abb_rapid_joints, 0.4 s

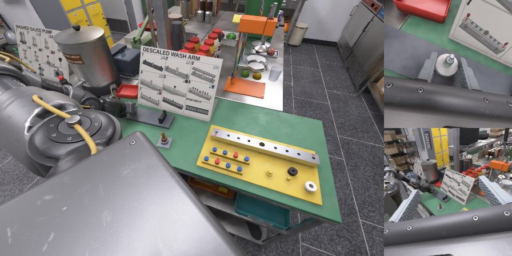R joints 111 38 -55 143 -40 -11 -47, 325 12 581, 20 97 -10, 97 -19 15, 110. L joints 79 109 -130 107 7 -33 -72, 281 756 52, 54 53 -66, 70 -72 0, 40. Torso joints 819. Base. Head 50 49. Camera 100 60 632, 42 50 -75, 76 -64 0
T_ROB_R: MoveAbsJ [111.0,38.4,-55.2,143.3,-39.8,-11.2,-47.1], vmax, fine, tool0;
T_ROB_R: g_MoveTo 110.0;
T_ROB_L: MoveAbsJ [78.8,109.2,-130.4,107.0,6.9,-33.2,-72.3], vmax, fine, tool0;
T_ROB_L: g_MoveTo 39.6;
Set_torso [818.6];
Set_base [0.0,0.0,0.0];
Set_head [49.9,48.8];

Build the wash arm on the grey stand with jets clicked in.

T_ROB_L: MoveAbsJ [78.8,108.9,-131.2,106.8,7.8,-33.2,-72.3], vmax, fine, tool0;
T_ROB_L: g_MoveTo 57.6;
Set_base [0.3,0.0,0.0];
